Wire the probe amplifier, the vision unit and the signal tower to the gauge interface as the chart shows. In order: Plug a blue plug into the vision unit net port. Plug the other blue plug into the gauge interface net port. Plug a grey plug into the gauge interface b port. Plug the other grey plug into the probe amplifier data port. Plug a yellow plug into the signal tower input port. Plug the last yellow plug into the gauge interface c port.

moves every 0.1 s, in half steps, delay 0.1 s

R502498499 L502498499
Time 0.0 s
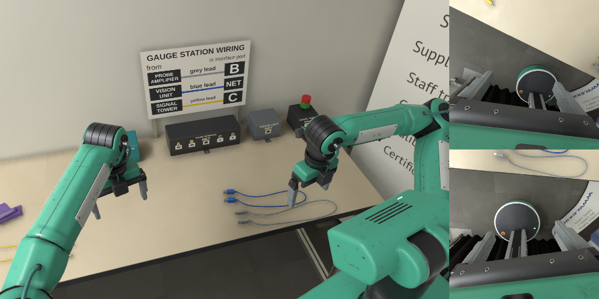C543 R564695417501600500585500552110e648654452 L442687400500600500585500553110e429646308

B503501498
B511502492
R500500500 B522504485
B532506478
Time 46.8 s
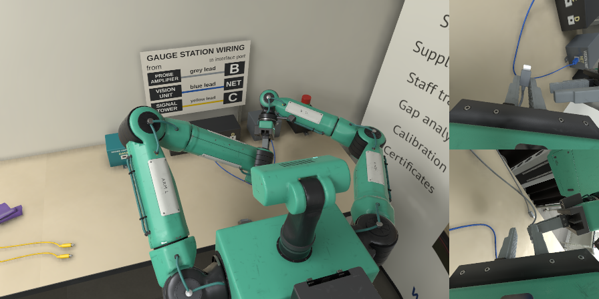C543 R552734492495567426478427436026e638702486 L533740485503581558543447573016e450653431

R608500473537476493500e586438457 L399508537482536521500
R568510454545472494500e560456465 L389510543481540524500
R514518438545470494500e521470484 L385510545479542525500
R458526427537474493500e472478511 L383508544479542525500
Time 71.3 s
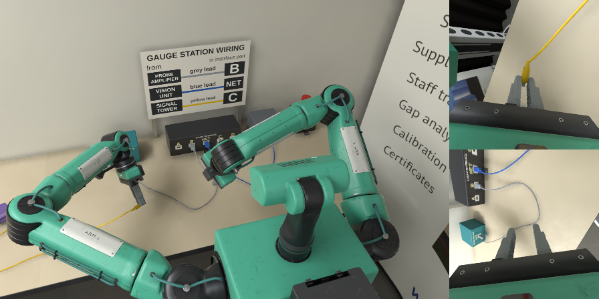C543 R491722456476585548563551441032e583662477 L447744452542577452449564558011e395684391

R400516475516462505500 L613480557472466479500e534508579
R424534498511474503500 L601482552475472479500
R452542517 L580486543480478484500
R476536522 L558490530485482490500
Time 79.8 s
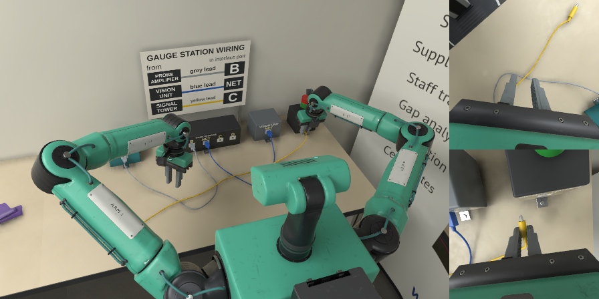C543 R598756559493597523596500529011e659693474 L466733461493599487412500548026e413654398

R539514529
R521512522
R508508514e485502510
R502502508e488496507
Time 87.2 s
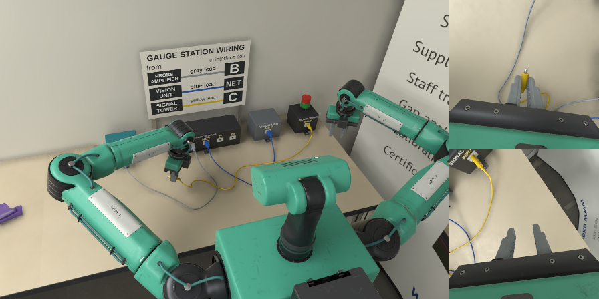C543 R616732526503599515598500479032e680688453 L467747485485599507537499593011e411677415

L553490564501554502500
L553490564501556502500
L554490566503556501500
L554490566502556499500
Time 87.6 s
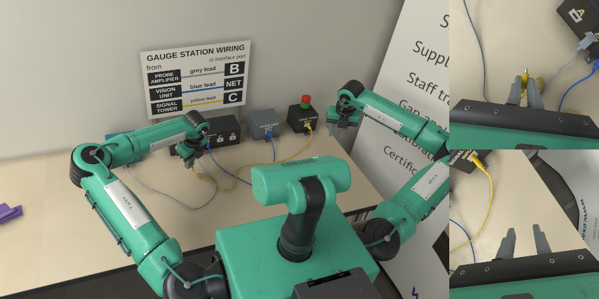C543 R616732526503599515598500479032e680687453 L479745500488598513572500570011e421678426

L555490563502556499500e550510546
L553494564503554501500e552512545
L551502568503546501500e555520547
L545514569503534501500e561526549
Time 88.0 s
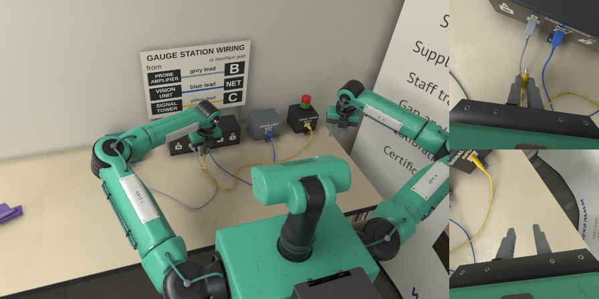C543 R616732526503599515598500479032e680687453 L491744515493598517593500537011e432681436

L534522561502518499500
L521524548502506499500
L511518528
L505510513
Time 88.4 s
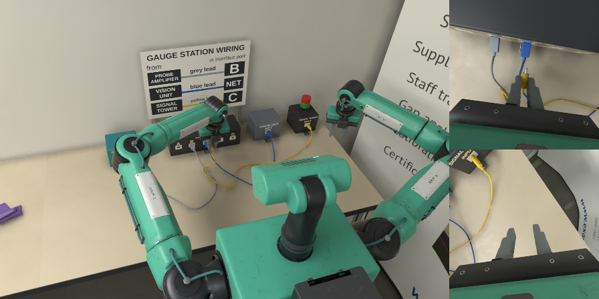C543 R616733527503599515598500479032e680687453 L497749526495598518596500528011e440685442

L500502504
hold
hold
hold
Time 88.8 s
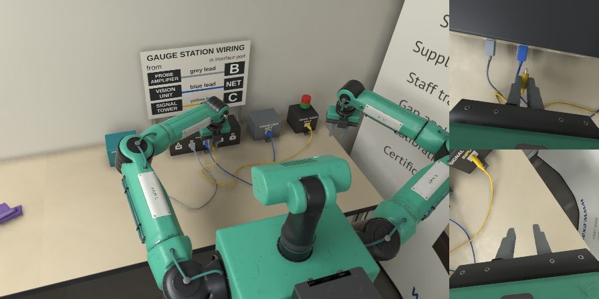C543 R616732526503599515598500479032e680687453 L497750527495598518596499529011e442687443

hold
L510504506
L520510516501500502500
L533516527
L537520534503502501500
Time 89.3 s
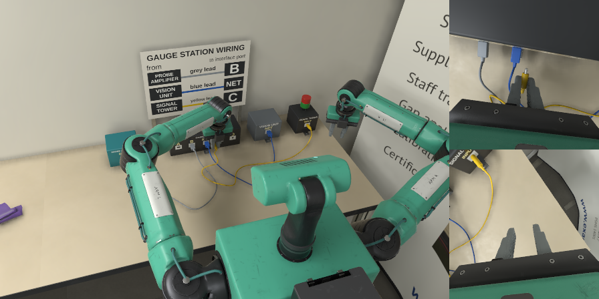C543 R616732526503599515598500479032e680687453 L502752531494598518596500529011e448689446

L530520534503502501500
L515514528
L507508517
L502504508
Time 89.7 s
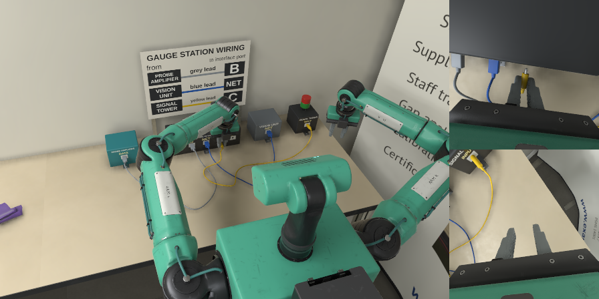C543 R616732526503599515598500479032e680687453 L506756537494598519596500528011e456692450

L499500503
hold
L501498497
hold
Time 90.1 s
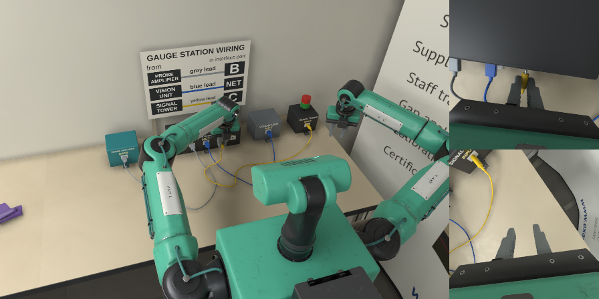C543 R616732526503599515598500479032e680687453 L507756538494598519596500528011e457693450

L499498498
L497498504
L497500511
L494500515
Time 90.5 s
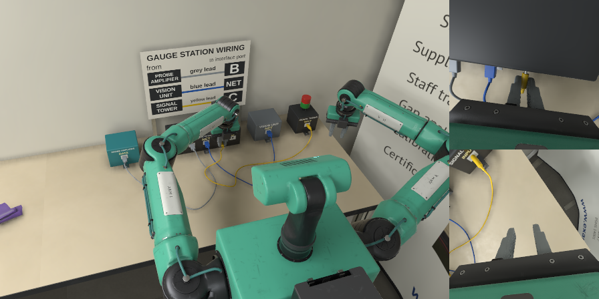C543 R616732526503599515598500479032e680687453 L506756539494598519596500528011e458694451

L493496517
R499498498 L493498517
L493498517
hold
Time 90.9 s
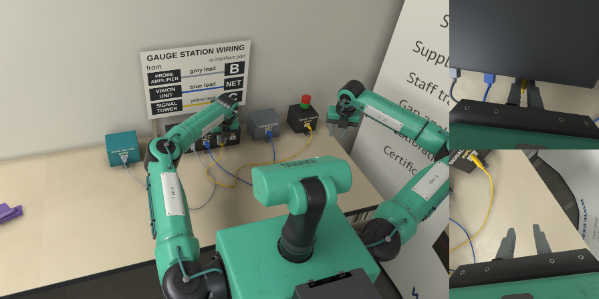C543 R616732526503599515598500479032e680687453 L506756541494598518596501528011e461695452

hold
L497498506
L497498504
L499498498504500500500
L502498495
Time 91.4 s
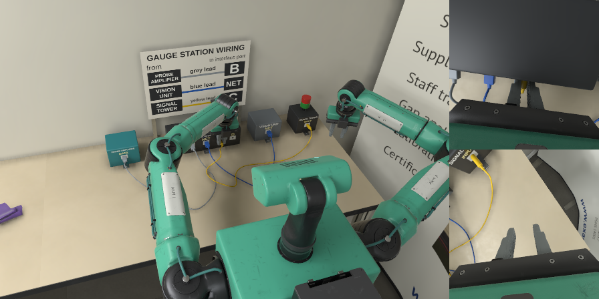C543 R616732526503599515598500479032e680687453 L506756541494598518596501528011e460695451

L501498493
hold
hold
L502498495500500500521
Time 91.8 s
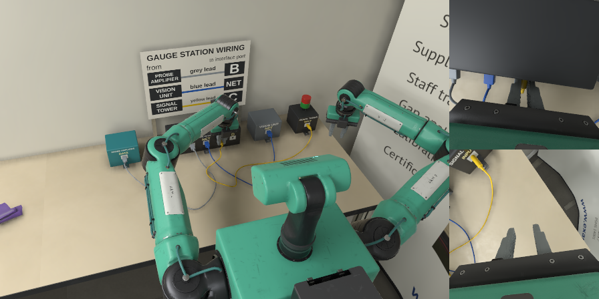C543 R616732527503599515598500479032e680687453 L506756541494598520596500528011e459694451

hold
hold
hold
L498494496
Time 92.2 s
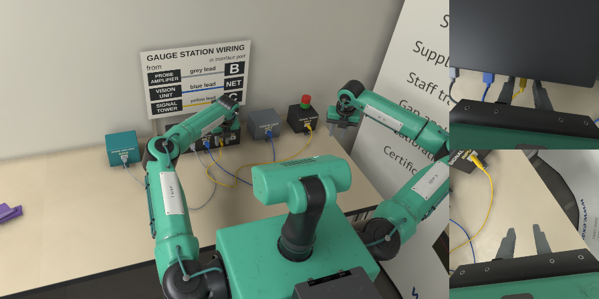C543 R616732526503599515598500479032e680687453 L506756541494598520596501528032e460694451

L500482488
L501464477
L494448455
L483440436499500498500
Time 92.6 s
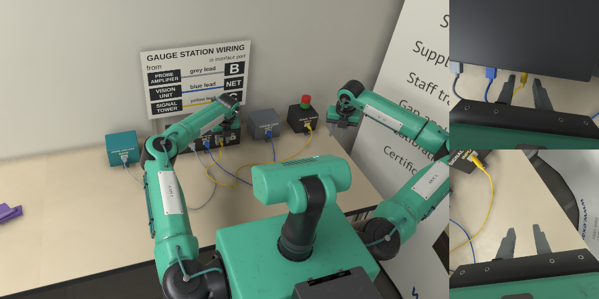C543 R616732526503599515598500479032e680687453 L506751538494598520596501528032e455689449

L460448419
L439464406497500499500
L428472398495500498500e407468442
L428474398495500498500
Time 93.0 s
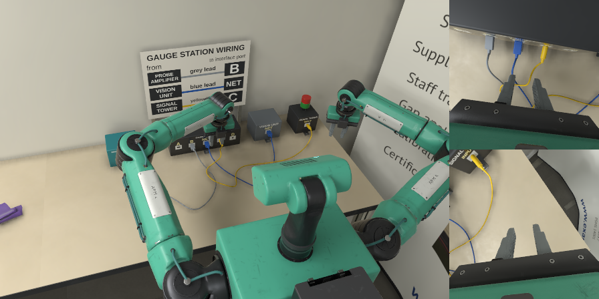C543 R616732526503599515598500479032e680687453 L497742520494598519596500528032e435681438

L428472398495500498500
L428472398
L430474401495500498500
L434478404
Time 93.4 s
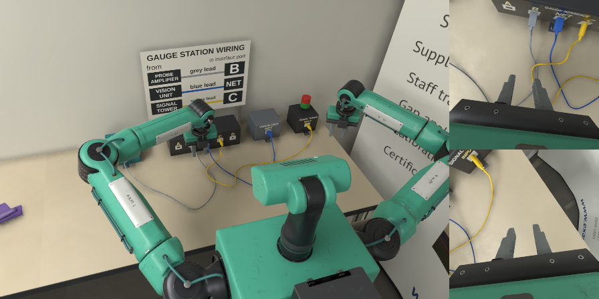C543 R616732526503599515598500479032e680687453 L481736499495598517596500528032e416677421

L447480424
L460486444497500499500e467492452
L476490465e482494471
L487494480
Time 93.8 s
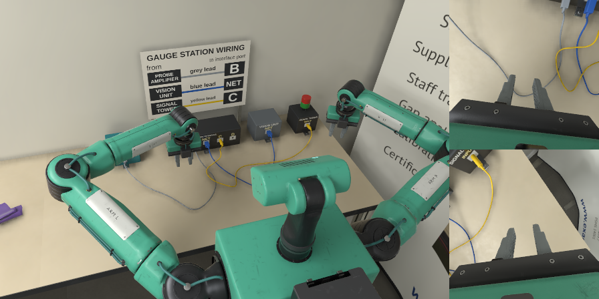C543 R616732526503599515598500479032e680687453 L471733484496599515596499528032e407676409

hold
L497498495
hold
hold
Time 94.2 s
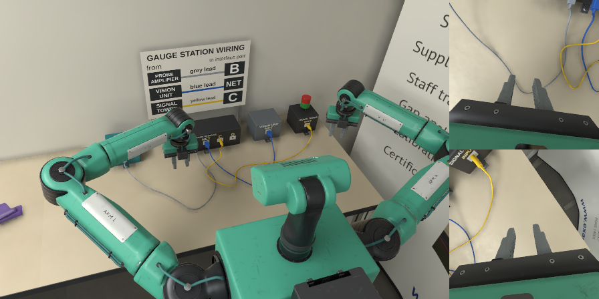C543 R616732526503599515598500479032e680687453 L470732483496599515596500528032e406676408

hold
hold
hold
hold
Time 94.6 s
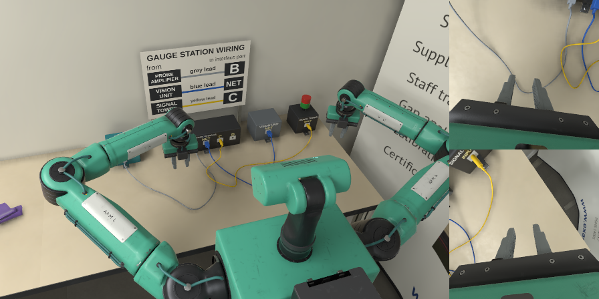C543 R616732526503599515598500479032e680687453 L470732482496599515596500528032e406676408

hold
hold
hold
hold
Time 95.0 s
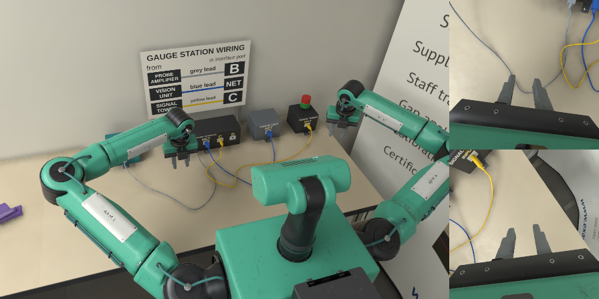C543 R616732526503599515598500479032e680687453 L470732482496599515596500528032e406676408

done
